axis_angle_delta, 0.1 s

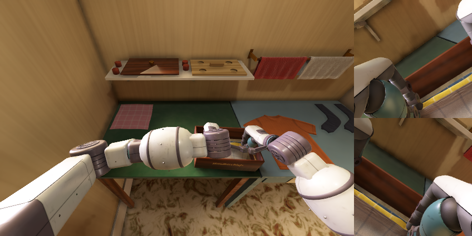R 568 -341 104, 15 -1 -99, 99 -4 15, 0, tips 17 48 153, 26 62 154, 6 63 154. L 583 -163 105, 14 0 -99, -99 7 -14, 0, tips 22 -50 154, 33 -63 155, 6 -60 154. Base. Head 0 46. Camera 187 0 682, 70 0 -72, 0 -100 0

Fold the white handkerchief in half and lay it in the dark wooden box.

right position: 1.0 0.0 -1.3; rotation: 0.00 -1.00 -0.01 1.4; gripper: 0.0; thumb: 0.7 2.8 -1.1; index: 0.3 -1.8 -0.7; middle: 0.1 -0.8 -0.4
left position: 1.1 0.1 -1.3; rotation: 0.01 -1.00 0.00 1.6; thumb: 0.3 -2.8 -1.2; index: -0.5 1.9 -0.9; middle: 0.1 0.8 -0.4
base: 0.0 0.0 0.0
